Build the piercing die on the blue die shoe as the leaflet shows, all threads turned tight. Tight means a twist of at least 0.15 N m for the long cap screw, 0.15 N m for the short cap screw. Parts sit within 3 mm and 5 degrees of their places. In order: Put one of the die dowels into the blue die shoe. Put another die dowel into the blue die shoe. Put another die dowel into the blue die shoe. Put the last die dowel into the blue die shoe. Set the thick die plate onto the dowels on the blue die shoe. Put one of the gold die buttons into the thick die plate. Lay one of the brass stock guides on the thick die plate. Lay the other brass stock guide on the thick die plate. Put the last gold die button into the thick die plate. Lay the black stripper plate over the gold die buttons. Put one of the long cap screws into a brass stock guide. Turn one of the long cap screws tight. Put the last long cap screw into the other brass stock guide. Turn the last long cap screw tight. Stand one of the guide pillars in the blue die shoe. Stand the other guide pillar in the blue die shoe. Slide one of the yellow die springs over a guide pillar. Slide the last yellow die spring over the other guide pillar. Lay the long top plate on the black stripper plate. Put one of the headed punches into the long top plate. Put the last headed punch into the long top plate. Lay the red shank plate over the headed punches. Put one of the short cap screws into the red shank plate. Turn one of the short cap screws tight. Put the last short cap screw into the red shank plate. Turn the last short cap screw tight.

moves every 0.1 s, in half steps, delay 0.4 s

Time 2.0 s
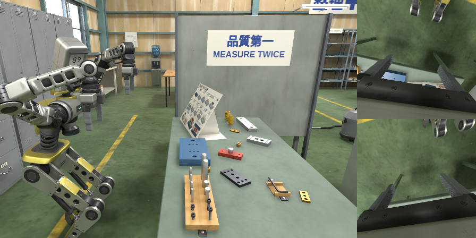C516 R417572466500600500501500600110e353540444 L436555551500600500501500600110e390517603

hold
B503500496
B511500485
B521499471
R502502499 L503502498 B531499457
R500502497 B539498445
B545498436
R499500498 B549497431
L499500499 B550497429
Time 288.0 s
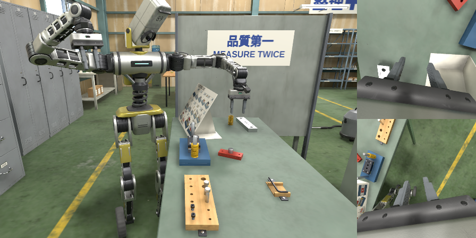C516 R415519481517596476419500441033e347505513 L584586563500600499400500502054e566518635

L507532601e457486555
L503536599e457486550
L499538597e460488541
L498536588502500499500e464488533
L499532578e468494528
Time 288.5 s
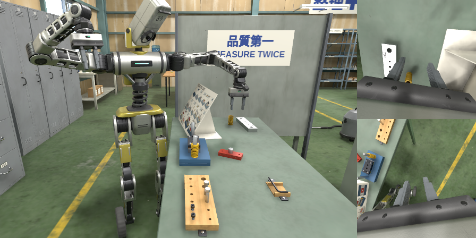C516 R415519481517596476419500441033e347505513 L590591592500600499400500502054e555514654

L499528568e474496522
L499522556e477502520
L500518543e484502513
L501514533
L501508519
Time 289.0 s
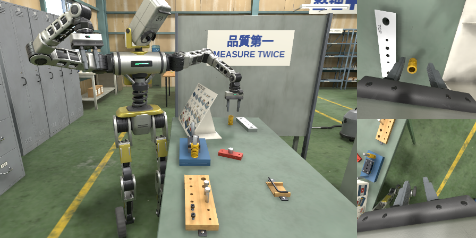C516 R415519481517596476419500441033e347505513 L590600616500600500400500502054e545512663

hold
hold
hold
hold
L503516501
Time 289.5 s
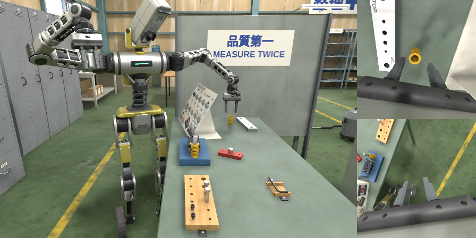C516 R415519481517596476419500441033e347505513 L590604625500600500400500502054e543512666

L506532501
L507538500
L504536499
L501532502
L498526501
L500520500e505512497
L500516500
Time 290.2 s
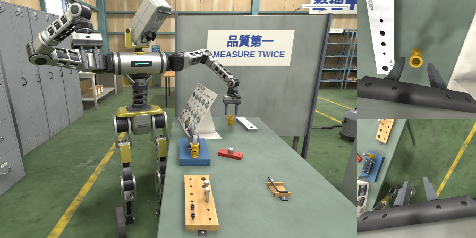C516 R415519481517596476419500441033e347505513 L591611625500600500400500502054e546514663

L500510500
hold
hold
L500500500500500500460
L500500500500500500460
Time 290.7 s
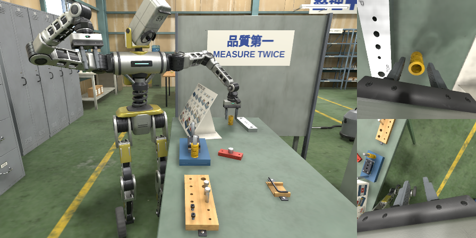C516 R415519481517596476419500441033e347505513 L591617625500600500400500502054e548517661

L500500500500500500460
L500500500500500500490
L498498501500500500490
L498494501500500500490
L500490500
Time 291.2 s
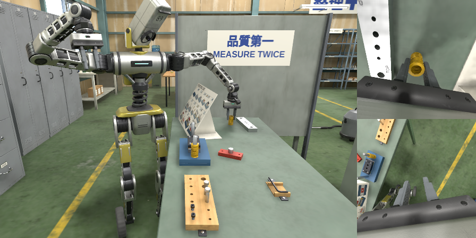C516 R415519481517596476419500441033e347505513 L591617625500600500400500502031e548517661

L500482500
L501478494
L505478475
L510482450
L513482429e530512473
